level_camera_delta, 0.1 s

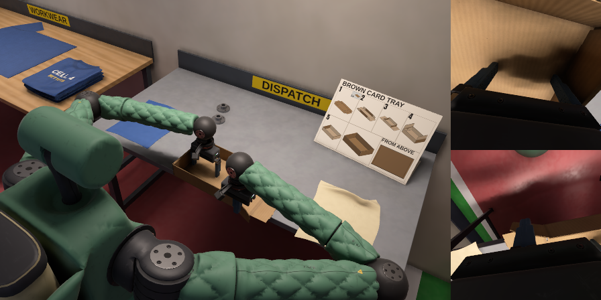R 59 984 821, 0 100 0, -82 0 57, 0. L -62 1039 1085, 0 100 0, -81 0 59, 110. Base. Camera 1054, 1 65 76, 100 -2 0

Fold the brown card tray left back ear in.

R504528502500500500501 L500511500500503500501
